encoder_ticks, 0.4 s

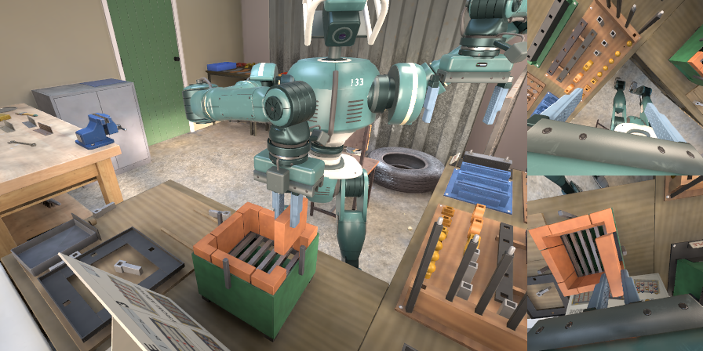R joints 97 20 -84 69 -87 100 74, 552 -101 261, 0 0 -100, 41 91 0, 21. L joints -13 134 40 114 -43 89 -135, 340 241 395, 0 0 -100, 0 -100 0, 110. Torso joints 423. Base. Camera 972 -78 574, -87 -14 -48, -14 99 -2
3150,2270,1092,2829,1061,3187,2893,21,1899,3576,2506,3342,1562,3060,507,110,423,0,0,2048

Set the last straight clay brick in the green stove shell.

3132,2273,1086,2836,1051,3169,2896,0,1900,3575,2506,3343,1562,3060,507,110,423,0,0,2048
